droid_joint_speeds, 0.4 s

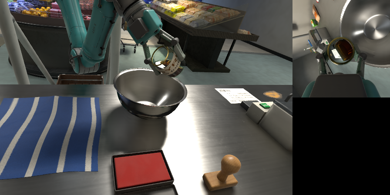R joints -21 34 111 23 -102 72, 911 333 1057, 45 58 -68, -40 -55 -73, 63. Camera 1292 150 1213, -79 28 -54, 25 96 14

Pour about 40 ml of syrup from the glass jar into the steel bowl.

[0.14, -0.03, -0.08, 0.48, 0.12, 0.53, 0.44]
